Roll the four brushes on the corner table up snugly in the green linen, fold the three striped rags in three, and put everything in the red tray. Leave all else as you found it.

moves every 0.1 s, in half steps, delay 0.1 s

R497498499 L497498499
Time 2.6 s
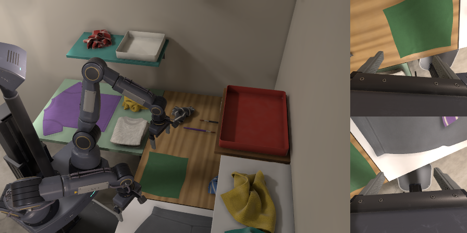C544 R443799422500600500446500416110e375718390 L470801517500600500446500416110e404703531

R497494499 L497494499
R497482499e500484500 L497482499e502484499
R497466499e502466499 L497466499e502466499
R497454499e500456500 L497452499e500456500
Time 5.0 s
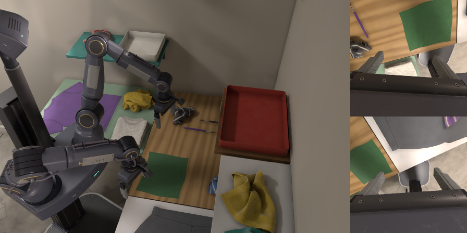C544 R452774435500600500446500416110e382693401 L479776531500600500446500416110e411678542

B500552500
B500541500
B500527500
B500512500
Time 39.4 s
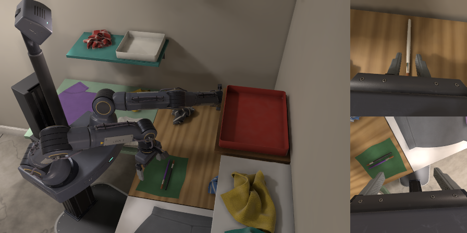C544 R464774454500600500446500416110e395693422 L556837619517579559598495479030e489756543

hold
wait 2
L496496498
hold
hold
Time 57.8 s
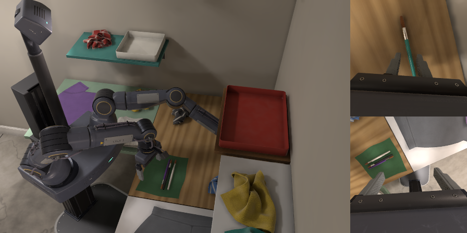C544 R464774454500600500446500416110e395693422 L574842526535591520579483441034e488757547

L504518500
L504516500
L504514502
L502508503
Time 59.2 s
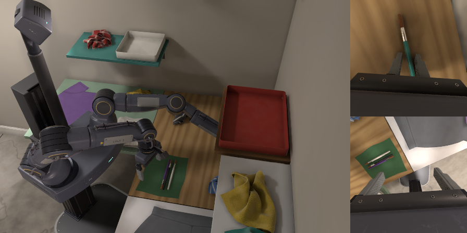C544 R464774454500600500446500416110e395693422 L576847527535591521579483441027e488764543

L498498501500500500496
hold
L497498499500500500496
hold
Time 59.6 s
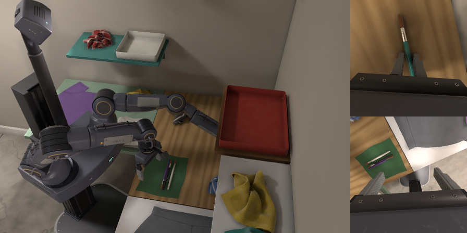C544 R464774454500600500446500416110e395693422 L576847527535591520579483441019e488764543

L496496500501500497496
hold
L497502499500500500497
hold
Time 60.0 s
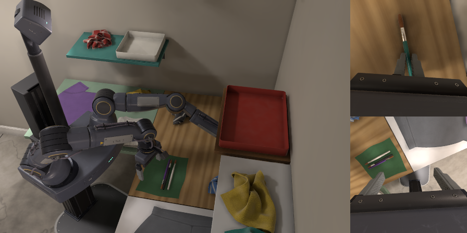C544 R463774454500600500446500416110e395693422 L576847527536591521579482441012e488763544

L497502499500500500497
hold
hold
hold
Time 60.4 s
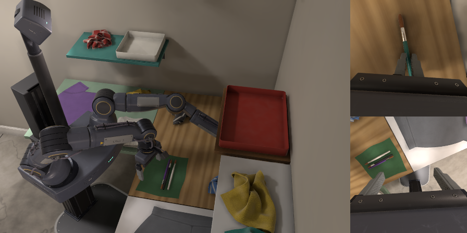C544 R464774454500600500446500416110e395693422 L576847527536591521579482442011e488763544

hold
L490492506501504502500e499496517
L482480513501508502500
L476474519502510503497
L475466520502508503500
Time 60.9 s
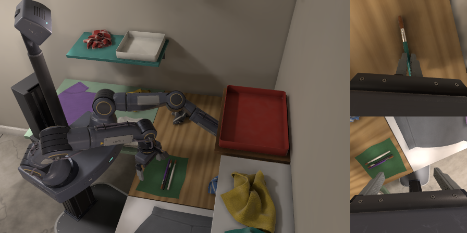C544 R464774454500600500446500416110e395693422 L574845528535591520578483440007e488761548

L470470516502508503500
L467474515501510502500
L465482512504518502500
L467490508504522502497
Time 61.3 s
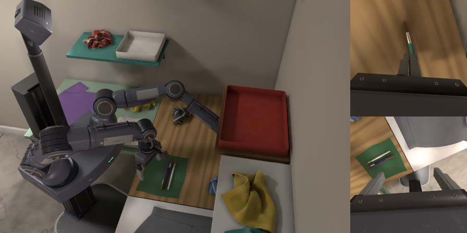C544 R464774454500600500446500416110e395693422 L568840531535592519574486434002e487752556

hold
L494496501
hold
L497498499500500500508
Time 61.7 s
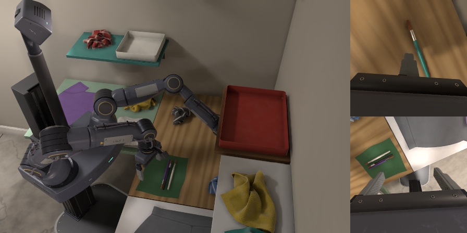C544 R464774454500600500446500416110e395693422 L565839533536592517567488427000e485748560

L500498496497494502500
L505500490490482503511
L511502484485474507500
L515504482485472507516
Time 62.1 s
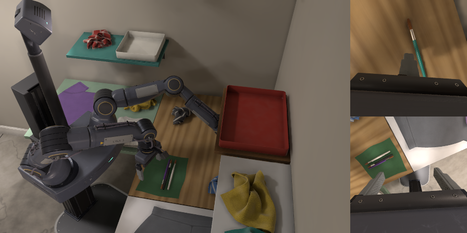C544 R464774454500600500446500416110e395693422 L566839531533593516573486434006e486749559

L515504482485472507500
L514504480485472507506
L511506484484472508500
L509508488484472508500
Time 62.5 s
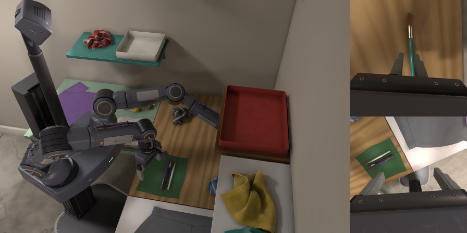C544 R464774454500600500446500416110e395693422 L569840527524596511586484452022e488756553

L506510494489480505500
L504512495
L502516499
L500520500
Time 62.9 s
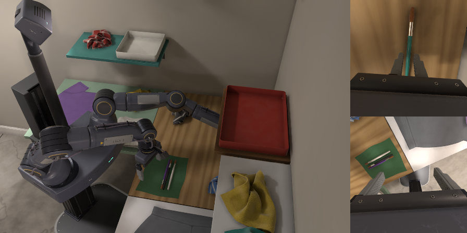C544 R464774454500600500446500416110e395693422 L571843526520598507592484464022e488762547

L500520500
L499518498
L499510498
hold
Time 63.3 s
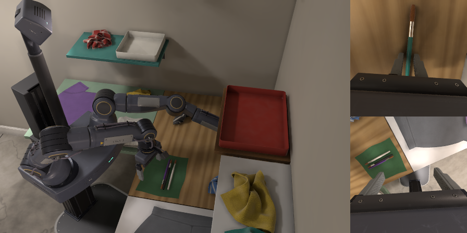C544 R464774454500600500446500416110e395693422 L572848526520598507592484464022e488766544

hold
L498500501500500500496
hold
hold
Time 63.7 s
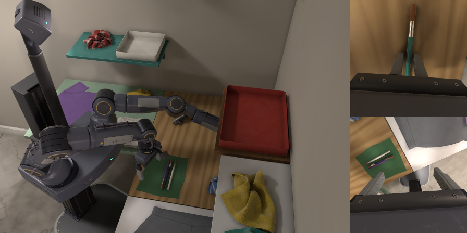C544 R464774454500600500446500416110e395693422 L572848526520598507592484463022e488767543

hold
hold
hold
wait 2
L498498501502500499496
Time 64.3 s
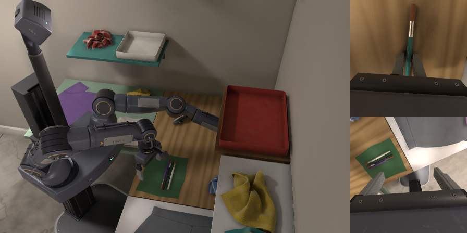C544 R464774454500600500446500416110e395693422 L572848526520598507592484463018e488767543

hold
L497498499499500498496
hold
L496498500500500500497
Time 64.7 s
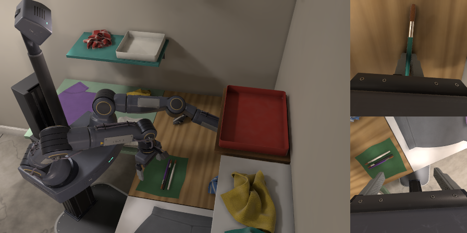C544 R464774454500600500446500416110e395693422 L572848526520598507592483464010e488767543

hold
hold
hold
L493486504500504500500
L490476511501510502500
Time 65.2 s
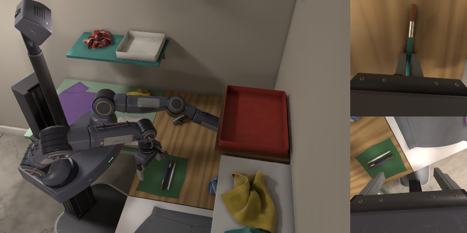C544 R464774454500600500446500416110e395693422 L572848526520598507592484463009e488767543

L487466517501512502500
L483466515501512502500
L483470515501512502500
L482478513501514502500e493484535
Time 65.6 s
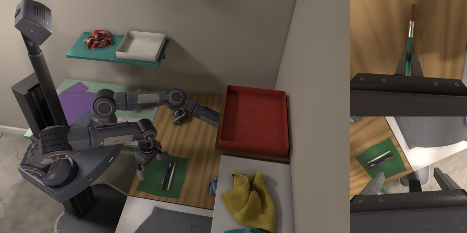C544 R464774454500600500446500416110e395693422 L570843529519598506589485456009e488760550

L478486513502522503500
L473492514504528502500
L468496512504532502500
L464496515502532503500
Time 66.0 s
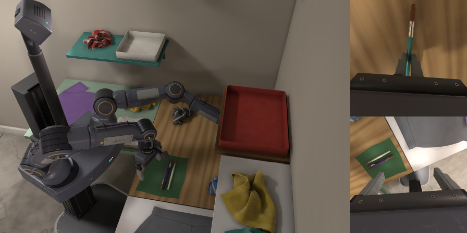C544 R464774454500600500446500416110e395693422 L566840532519598505581487443009e486756558

L458496516502532503500
L455496515502534503500
L455496515504534502500
L457496514504532502500
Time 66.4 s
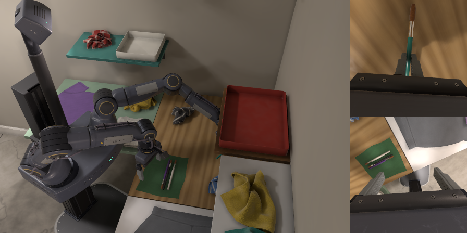C544 R464774454500600500446500416110e395693422 L558840535517598502565490424009e483751568

L454496514502532503500e483490538
L454496514502532503500
L458496512502532503500
L463496508504532502500
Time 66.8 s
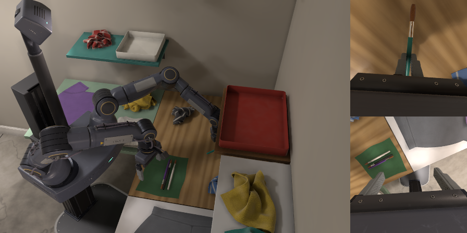C544 R464774454500600500446500416110e395693422 L549839538516599500545493411009e479747576

L464496506503534501500
L464496503502534499500
L465496500500534500500
L465496496500534500500
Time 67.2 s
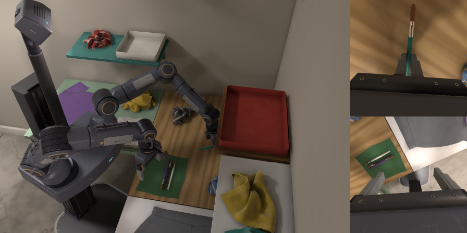C544 R464774454500600500446500416110e395693422 L541839540515599499522495402009e476744581

L466494495503534501500e489496516
L466494490502534499500e489498516
L464496487500534500500e489494513
L466494486500532500500e492492510
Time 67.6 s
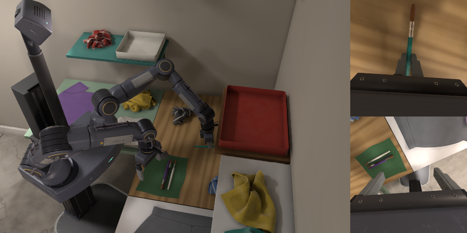C544 R464774454500600500446500416110e395693422 L534838538514599496496496400009e473742585

L466494483502532499500e494496509
L465496481502534499500
L465496481503534501500
L466496479502534499500
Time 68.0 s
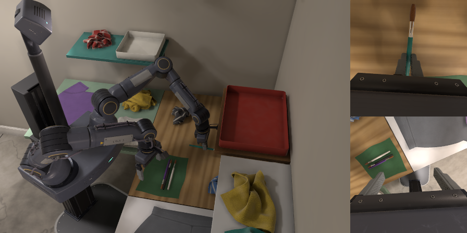C544 R464774454500600500446500416110e395693422 L527838535514599493472497404009e471741588

L465496477502534499500
L465496477500534500500
L466494474500534500500e498502504
L466494474502534499500e502506499
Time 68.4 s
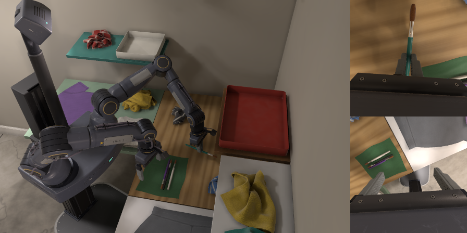C544 R464774454500600500446500416110e395693422 L520837530512599491448498414009e471739588

L466496474502534499500
L467496473500534500500
L468496475500534500500
L468498475502534499500
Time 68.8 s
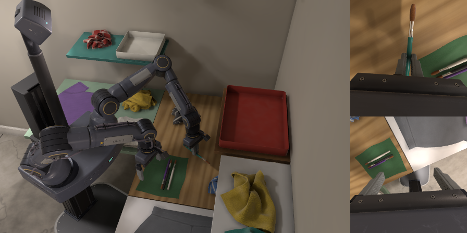C544 R464774454500600500446500416110e395693422 L514837525510599489428499430009e471739588

L467498476502534499500
L468498475502532499500
L468498475500532500500e506508494
L467500473501532502500e508512493
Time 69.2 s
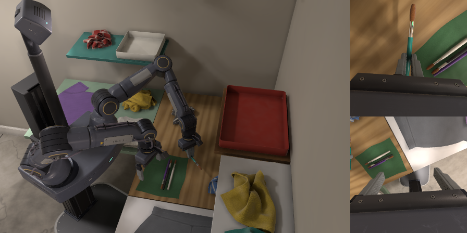C544 R464774454500600500446500416110e395693422 L507837519507599488413500450009e472738586

L466504471500532500500e510512489
L466504467500532500500e512510486
L466506467500530500500e512512486
L466508467500530500500
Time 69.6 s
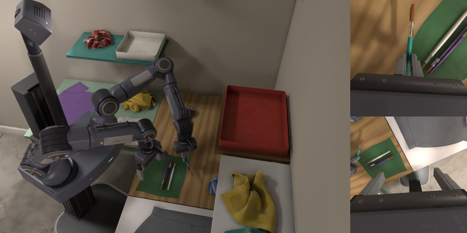C544 R464774454500600500446500416110e395693422 L501837513504599486404500472009e474740584

L468508466500532500500
L469508468500530500500
L469508468500532500500
L472508470500532500500
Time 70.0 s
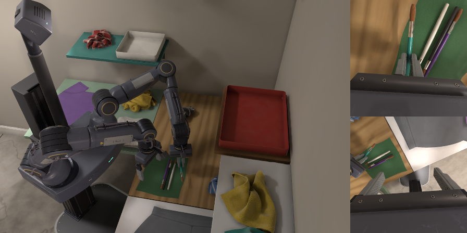C544 R464774454500600500446500416110e395694422 L494840506501599486400500495009e477743580

L474506473500532500500e513518483
L478506478500528500500
L487502487500516500500
L494500494500506500500
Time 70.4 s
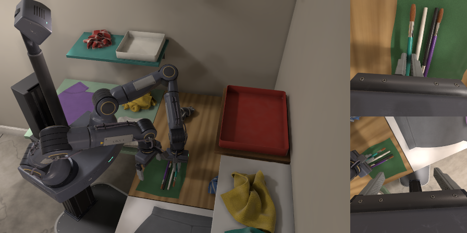C544 R464774454500600500446500416110e395693422 L489841501497599486402500517009e479746576

hold
hold
L497510499
L497522499
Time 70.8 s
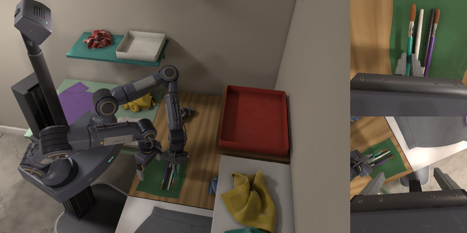C544 R464774454500600500446500416110e395693422 L489842500497599486402500520009e480746576

L497524499
L499518498
L495512499
L491504501
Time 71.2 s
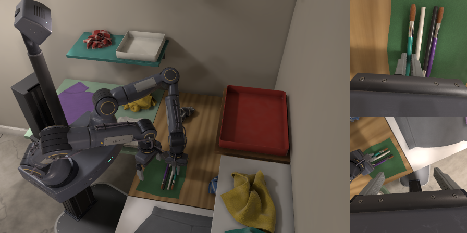C544 R464774454500600500446500416110e395693422 L489847500497599486402499520009e480749575

L488498503
L485498502
L485498502
L487496501
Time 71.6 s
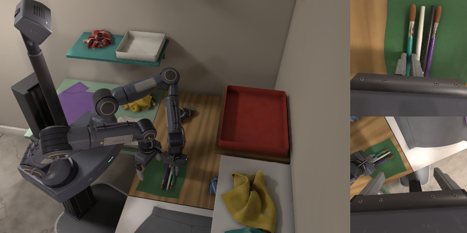C544 R464774454500600500446500416110e395693422 L487847500497599486402500520009e480749575

L492492502e497500507
L496488500e498500504
L497486499
L496486500
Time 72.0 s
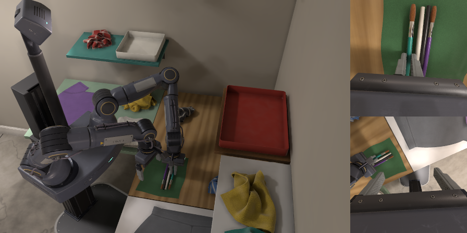C544 R464774454500600500446500416110e395693422 L485846500497599486402500520009e480748576

L485490502
L474494504
L471498506
L473498505
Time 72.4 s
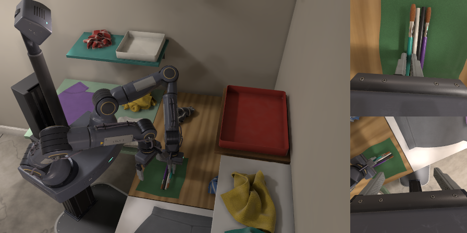C544 R464774454500600500446500416110e395693422 L482844501497599486402500520009e479746576

L481500504
L493502500
L497504499
L497504499
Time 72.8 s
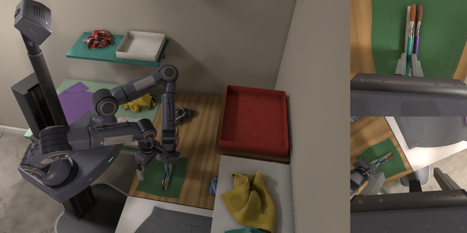C544 R464774454500600500446500416110e395693422 L479845502497599486402500520009e479746577

L497502499
hold
hold
hold
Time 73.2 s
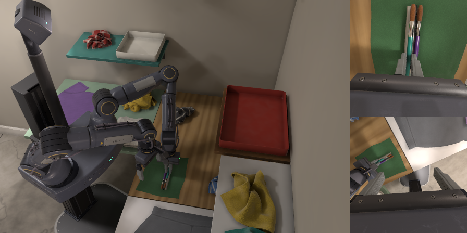C544 R464774454500600500446500416110e395693422 L479845502497599486402500520009e479747576

hold
hold
L497498499499500498506
hold
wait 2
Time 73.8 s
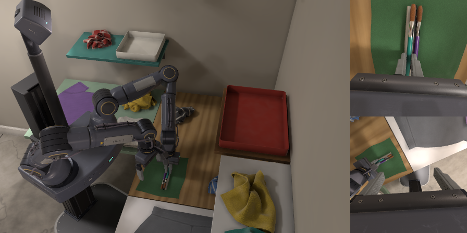C544 R464774454500600500446500416110e395693422 L479845502497599486402500520009e479747577

hold
hold
L498494501
L498486501
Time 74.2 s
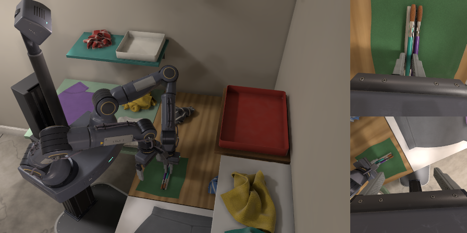C544 R464774454500600500446500416110e395693422 L479845502497599486402500520015e479747577

L498476501500500500504e495490503
L499468503e492482507
L509462511502500499509e489474509
L524460520e484470519
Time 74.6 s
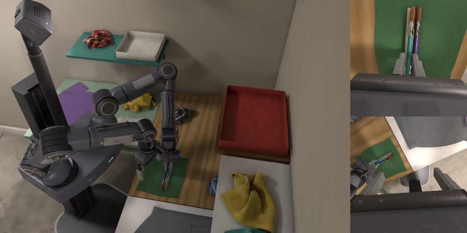C544 R464774454500600500446500416110e395694422 L479840502497599486402500520015e478744578

L539462530500500500510e479474527
L548464536e476476531
L539472530
L520486514
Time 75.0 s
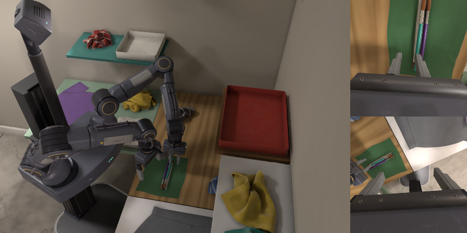C544 R464774454500600500446500416110e395693422 L488832509497599486402500520029e474738583

L503496501
hold
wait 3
L497500499
hold
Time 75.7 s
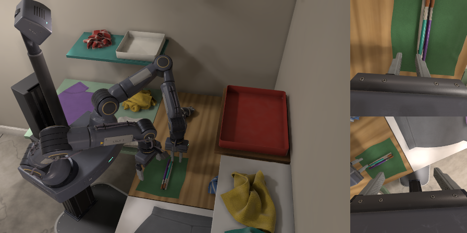C544 R464774454500600500446500416110e395693422 L489832510497599486402500520029e473736584

hold
hold
Le502490492
Le503466475
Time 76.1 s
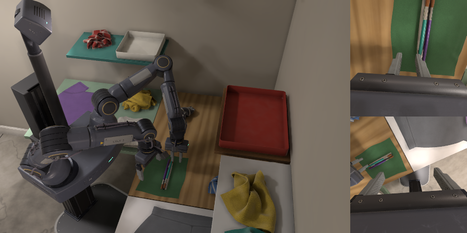C544 R464774454500600500446500416110e395693422 L489832510497599486402500520029e473737584

Le502444464
Le501444460
Le500448458
Le500454458
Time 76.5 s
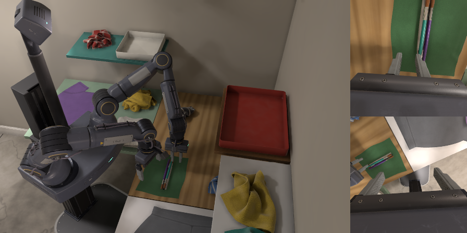C544 R464774454500600500446500416110e395693422 L489832510498599486402500520029e473727578

hold
Le500490488
hold
hold
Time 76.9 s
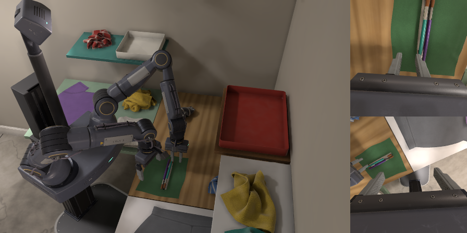C544 R464774454500600500446500416110e395693422 L490832510498599486402500520029e473721572

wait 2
R496498498 L498498497 B500500501
R494498494500502500500 L499498494500502500500 B500500503
R492498491 L498498489 B500500505
R491500489500502500500 L497498488500502500500 B500500507
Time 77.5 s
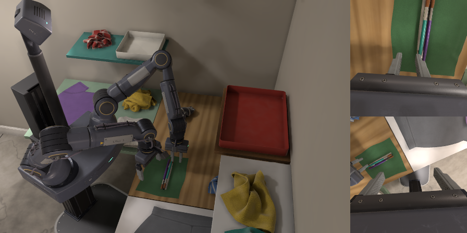C544 R464774454500600500446500416110e395693422 L490832509497599486402500520029e473720572

R490500487500504500500 L498498485500504500500 B500500509
R488498484500506500500 L499498479500506500500 B500500511
R489498481500506500500 L499498475500506500500 B500500513
R487498478500506500500 L498498473500506500500 B500500515
